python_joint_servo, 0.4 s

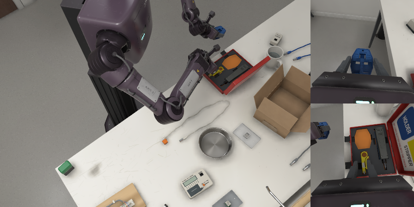R joints 47 12 -92 88 -30 -44 -101, 403 156 814, 34 42 -84, 77 -63 0, 27. L joints 28 66 -93 101 15 -69 -57, 373 429 760, 44 58 -69, 79 -61 0, 68. Torso joints 799. Base. Camera 475 -755 2151, -20 42 -88, 96 27 -9
right.servo_j([0.825, 0.206, -1.606, 1.536, -0.531, -0.772, -1.756])
right.gripper.move(0.027)
left.servo_j([0.490, 1.159, -1.624, 1.756, 0.264, -1.206, -0.993])
left.gripper.move(0.068)
torso.move(0.799)
base.move(0.000, 0.000, 0.000)

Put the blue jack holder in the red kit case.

right.servo_j([0.843, 0.325, -1.579, 1.666, -0.580, -0.772, -1.730])
left.servo_j([0.506, 1.227, -1.606, 1.895, 0.252, -1.277, -1.014])
left.gripper.move(0.058)
